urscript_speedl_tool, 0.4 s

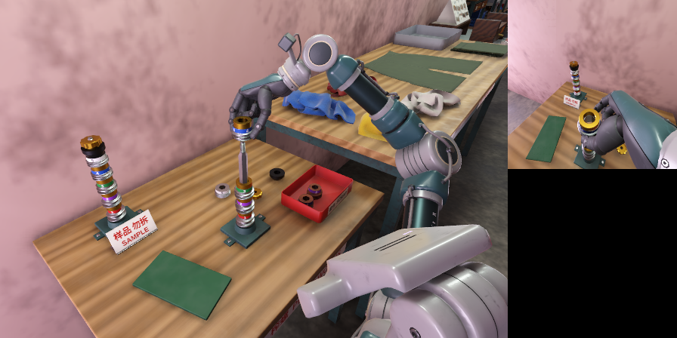R -26 311 612, -34 83 -45, -80 0 60, 26, tips 14 19 124, 14 75 125, 6 45 63, -10 42 56, -22 42 51. Camera 619, -1 56 83, 100 1 0

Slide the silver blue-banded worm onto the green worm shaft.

speedl(in_tool([-0.046, 0.001, 0.067, 0.00, 0.00, 0.00]), a=5)
rq_move(227)
set_thumb([0.000, 0.000, 0.000])
set_index([0.000, 0.000, 0.000])
set_middle([0.000, 0.000, 0.000])
set_ring([0.000, 0.000, 0.000])
set_little([0.000, 0.000, 0.000])
